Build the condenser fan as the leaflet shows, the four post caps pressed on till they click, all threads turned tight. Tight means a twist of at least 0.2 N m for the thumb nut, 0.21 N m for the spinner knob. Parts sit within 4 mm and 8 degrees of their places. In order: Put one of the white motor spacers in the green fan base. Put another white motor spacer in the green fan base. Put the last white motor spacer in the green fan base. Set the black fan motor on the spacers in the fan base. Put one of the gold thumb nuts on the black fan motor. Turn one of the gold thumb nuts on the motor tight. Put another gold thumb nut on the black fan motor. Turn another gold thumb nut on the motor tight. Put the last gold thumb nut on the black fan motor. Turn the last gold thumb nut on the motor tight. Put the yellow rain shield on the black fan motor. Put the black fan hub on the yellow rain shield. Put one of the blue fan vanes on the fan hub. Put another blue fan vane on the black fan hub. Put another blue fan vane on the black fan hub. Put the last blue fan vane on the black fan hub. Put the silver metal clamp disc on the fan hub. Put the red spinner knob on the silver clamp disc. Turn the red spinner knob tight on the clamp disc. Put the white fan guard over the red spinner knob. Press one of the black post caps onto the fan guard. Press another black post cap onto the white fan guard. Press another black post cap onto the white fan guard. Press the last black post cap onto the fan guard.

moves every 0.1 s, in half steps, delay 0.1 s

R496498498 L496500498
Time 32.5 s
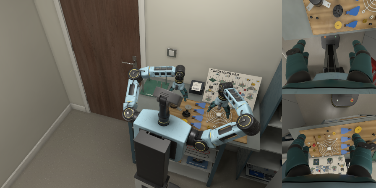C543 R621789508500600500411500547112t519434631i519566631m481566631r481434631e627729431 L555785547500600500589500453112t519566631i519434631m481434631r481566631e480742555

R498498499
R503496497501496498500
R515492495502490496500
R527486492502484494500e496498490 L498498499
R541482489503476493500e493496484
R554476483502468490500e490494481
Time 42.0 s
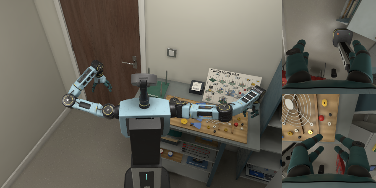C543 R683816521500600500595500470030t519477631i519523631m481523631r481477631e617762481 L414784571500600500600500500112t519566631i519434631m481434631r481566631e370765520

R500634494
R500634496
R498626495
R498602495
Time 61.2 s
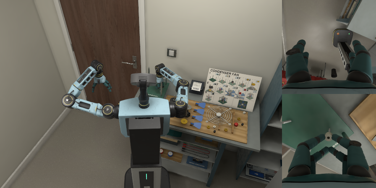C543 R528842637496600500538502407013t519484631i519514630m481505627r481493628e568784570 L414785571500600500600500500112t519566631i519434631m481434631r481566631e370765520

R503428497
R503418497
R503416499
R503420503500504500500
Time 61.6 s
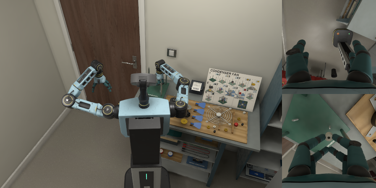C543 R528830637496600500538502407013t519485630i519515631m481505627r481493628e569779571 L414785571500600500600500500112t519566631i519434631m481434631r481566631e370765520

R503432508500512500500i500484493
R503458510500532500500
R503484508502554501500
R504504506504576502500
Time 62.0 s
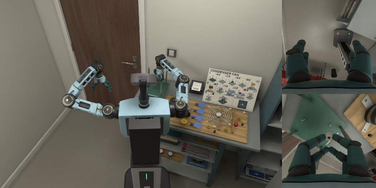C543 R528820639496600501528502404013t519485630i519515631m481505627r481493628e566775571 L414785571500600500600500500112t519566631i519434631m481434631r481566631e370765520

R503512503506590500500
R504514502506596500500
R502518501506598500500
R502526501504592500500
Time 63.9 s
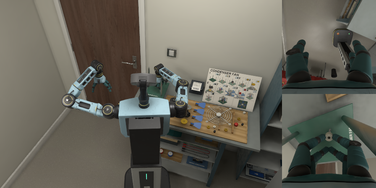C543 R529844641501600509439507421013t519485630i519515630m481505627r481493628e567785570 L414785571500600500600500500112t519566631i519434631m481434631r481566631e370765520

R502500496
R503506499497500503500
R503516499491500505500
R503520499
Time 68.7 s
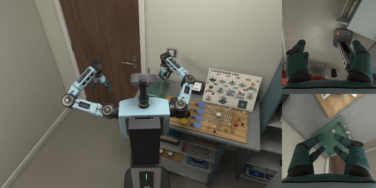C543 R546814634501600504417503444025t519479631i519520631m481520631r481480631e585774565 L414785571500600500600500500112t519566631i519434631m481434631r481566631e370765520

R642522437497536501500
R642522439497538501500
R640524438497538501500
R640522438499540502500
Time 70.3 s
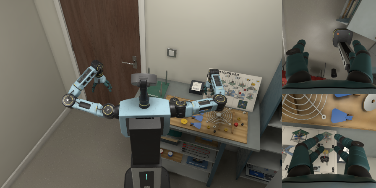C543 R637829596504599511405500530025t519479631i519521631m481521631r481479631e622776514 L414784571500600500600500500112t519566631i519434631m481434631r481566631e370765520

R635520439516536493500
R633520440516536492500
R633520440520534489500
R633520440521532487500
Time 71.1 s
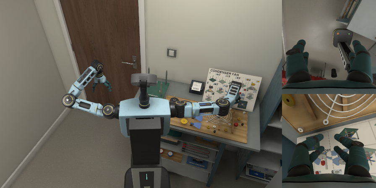C543 R682836577522594527422500563025t519479631i519521631m481521631r481479631e622774504 L414784571500600500600500500112t519566631i519434631m481434631r481566631e370765520

R621534446525522476500
R601542455523518475500
R571546469521514476500
R541540480514510482500
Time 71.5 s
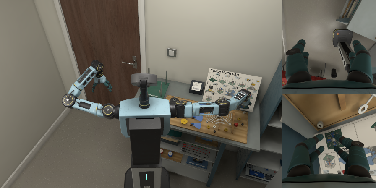C543 R702842569536586536431499572026t519479631i519521631m481521631r481479631e622776505 L415784571500600500600500500112t519566631i519434631m481434631r481566631e370765520

hold
R504510495504502495500
hold
hold
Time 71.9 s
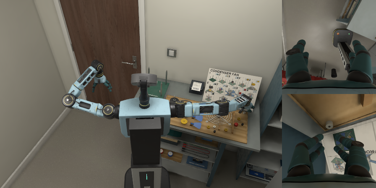C543 R706846568543582539433500574026t519479631i519521631m481521631r481479631e622777505 L414784571500600500600500500112t519566631i519434631m481434631r481566631e370765520

hold
hold
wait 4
R496510498
R496522500
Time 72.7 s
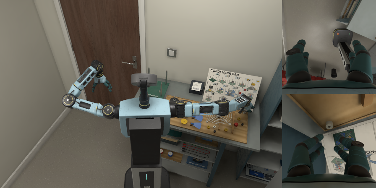C543 R706847568543582539433500574026t519479631i519521631m481521631r481479631e622777506 L415784571500600500600500500112t519566631i519434631m481434631r481566631e370765520

R496534500498500499500
R496538500
R496532498
R499524497
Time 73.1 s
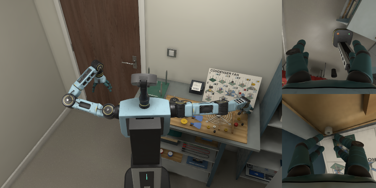C543 R705853568543582538433500574026t519479631i519521631m481521631r481479631e622779508 L415784571500600500600500500112t519566631i519434631m481434631r481566631e370765520

R499512497
hold
hold
Rt500505500i500495500m500495500r500504500
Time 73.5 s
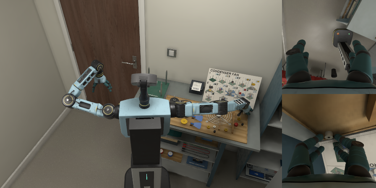C543 R705854568543582538433501574026t519479631i519521631m481521631r481479631e622780509 L414784571500600500600500500112t519566631i519434631m481434631r481566631e370765520

hold
Rt500506500r500504500
Rt500505500i500495500m500495500r500504500
Rt500501500i500499500m500496500r500504500
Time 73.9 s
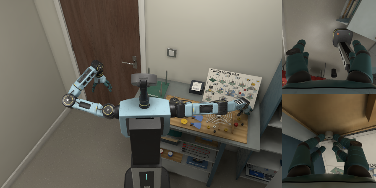C543 R705854568543582538433501574017t519484632i519517631m481516631r481483631e622780509 L414784571500600500600500500112t519566631i519434631m481434631r481566631e370765520

Rt500502499m500499500r500502500
Rt500505498i500492497m500495498r500505498
Rt500510496i500486495m500490496r500510496
Rt500512496i500482493m500486494r500514494
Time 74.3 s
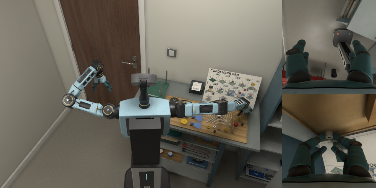C543 R705854568543582538433500574015t519485631i519517631m481511630r481488629e622780509 L414784571500600500600500500112t519566631i519434631m481434631r481566631e370765520

R499494497t500509496i500485494m500491496r500509496
R499488497t500505498i500490496m500501500r500499500
R499478497t500503499i500492497m500503501r500497501
R499466497r500497501
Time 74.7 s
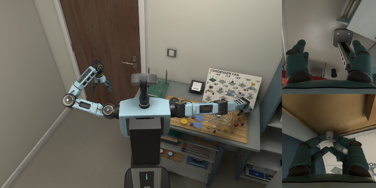C543 R705853568543582538433501574015t519486630i519517631m481507628r481492628e622779508 L415784571500600500600500500112t519566631i519434631m481434631r481566631e370765520

R498456499
R498450499
R498454499
R499462497
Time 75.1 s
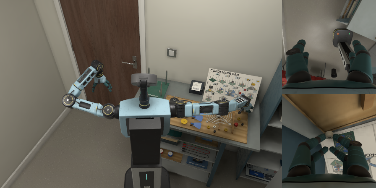C543 R705846568543582538433501574015t519485631i519516631m481509628r481490628e622776505 L414784571500600500600500500112t519566631i519434631m481434631r481566631e370765520

R499476497
hold
hold
hold
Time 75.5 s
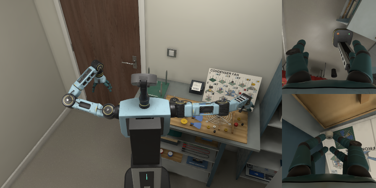C543 R706843568543582538433501574015t519485631i519516631m481509628r481490628e622776504 L415784571500600500600500500112t519566631i519434631m481434631r481566631e370765520

hold
hold
R496496498
R494496500
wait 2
R496498498
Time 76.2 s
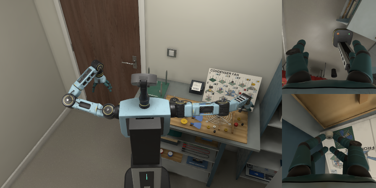C543 R705843568543582538433501574015t519485631i519516631m481509628r481490628e622775504 L415784571500600500600500500112t519566631i519434631m481434631r481566631e370765520

hold
hold
R487492501495494507500
R472486506488486514500
R452476513478474521500
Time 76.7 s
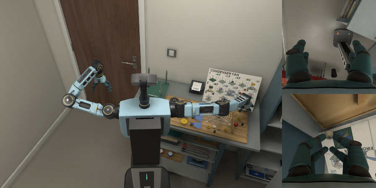C543 R703843568539584537431500572015t519485631i519516631m481509628r481490628e622775504 L415784571500600500600500500112t519566631i519434631m481434631r481566631e370765520

R434468518470462527500t500505499i500491497r500501500
R421462520465450527500t500506498i500489496m500498499r500502499
R414460521464442524500t500507497i500487495m500496498r500504498
R412460520466434521500t500508497i500486494m500495498r500505498
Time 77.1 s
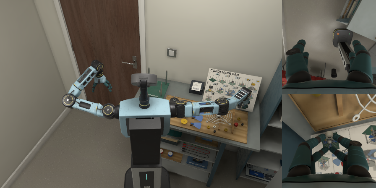C543 R691838572519594528415501553015t519486631i519516631m481508628r481492628e622776508 L415784571500600500600500500112t519566631i519434631m481434631r481566631e370765520

R412460520470430516500t500509497i500484494m500494498r500505498
R412460520474426511500t500510497i500483493m500494498r500506498
R414460521478424506500
R414462521481420503500
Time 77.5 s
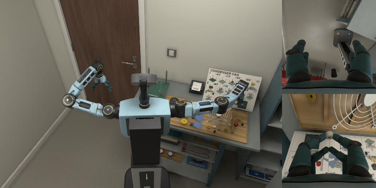C543 R677831575503599517401501515014t519486631i519516631m481506628r481493628e622776511 L415784571500600500600500500112t519566631i519434631m481434631r481566631e370765520

R416462522484418502500m500495497
R416464520487418501500
R416464520491418501500
R417466518494418500500
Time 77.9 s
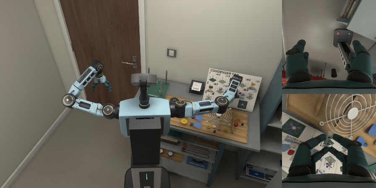C543 R664826579497600509405500470014t519486631i519516631m481506627r481493628e622775510 L414784571500600500600500500112t519566631i519434631m481434631r481566631e370765520

R417464518497416501500
R420466517501416503500
R420464517505416504500
R417464518506418507500
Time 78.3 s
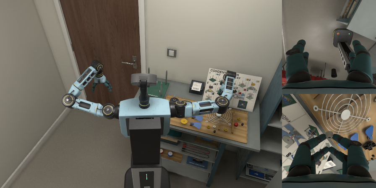C543 R650820582494600506429500430014t519486631i519516631m481506627r481493628e622774509 L414784571500600500600500500112t519566631i519434631m481434631r481566631e370765520

R417464518506418511500
R416464520505420515500
R416464520505420519500
R416464520505422524500
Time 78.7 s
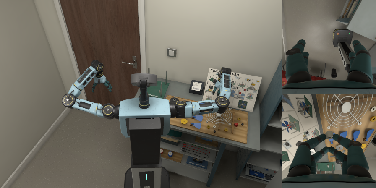C543 R637814585485599504468499405014t519486631i519516631m481506627r481493628e622774511 L414784571500600500600500500112t519566631i519434631m481434631r481566631e370765520

R414464519504424528500
R414464521502428533500e490504556 Le502500501
R414464521499434539500
R417464522496442542500
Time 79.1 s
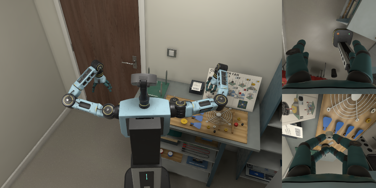C543 R623809589468595496509499400014t519486631i519516631m481506627r481493628e621775519 L414785571500600500600500500112t519566631i519434631m481434631r481566631e370765520

R423468520492450542500e478478569 Le500502500
R433474516490460539500e477460562
R447476513491472533500t500508497i501485494m500497499r500503499e478446549
R465480505493482523500t500507497i501487495m500499499r500501499e482458534 Le501494498
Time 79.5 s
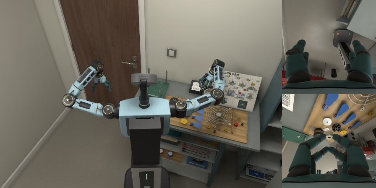C543 R610804592450584481535499406014t519486631i519516631m481506627r481493628e617770529 L414785571500600500600500500112t519566631i519434631m481434631r481566631e370765520

Rt500503498i501492497m500503501r500497501e489474521
R494494498t500504499i501492497m500503501r500497501
Ri501492497
hold
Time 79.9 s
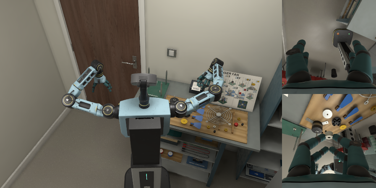C543 R608803592446581477538499408015t519485631i519516631m481508628r481491628e616767532 L414784571500600500600500500112t519566631i519434631m481434631r481566631e370764520

hold
B500501501
B503506505
B509516513
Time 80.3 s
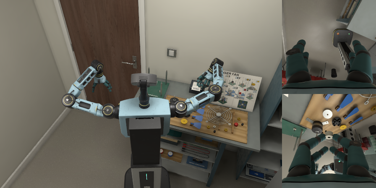C543 R607803593446581477539499408015t519485631i519516631m481509628r481491629e615767533 L414784571500600500600500500112t519566631i519434631m481434631r481566631e369764520

B515528523
B519538531
B523547538
B526553543
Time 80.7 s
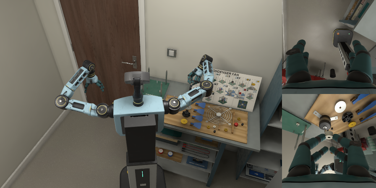C543 R582803610449581472546499411015t519485631i519516631m481509628r481491629e595767550 L391785572500600500600500509112t519566631i519434631m481434631r481566631e351765516

B527557546
B528559548
B528559547
B527555545
